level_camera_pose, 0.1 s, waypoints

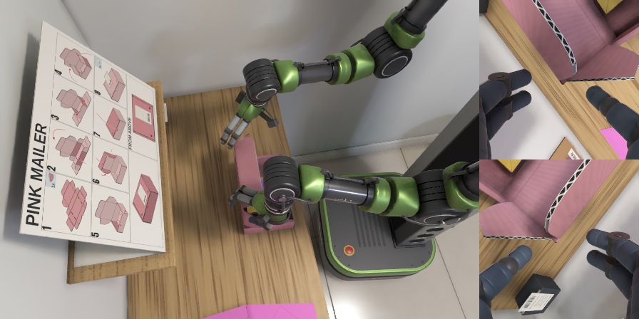R -63 917 504, -47 80 -36, -39 -56 -74, 53, tips 0 -36 145, 12 34 146, -12 35 147. L -33 916 290, -55 81 21, 59 56 -58, 53, tips 0 36 145, 12 -35 147, -12 -35 146. Base. Camera 1966, -5 90 43, 100 5 0
R484729376453580464461444426053t500500500i500500500m500500500 L492729322445581521559556442053t500500500i500500500m500500500 B500500500

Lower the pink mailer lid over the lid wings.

R483735376452580465461445426053 L491735322445581521559556442053 B500500499
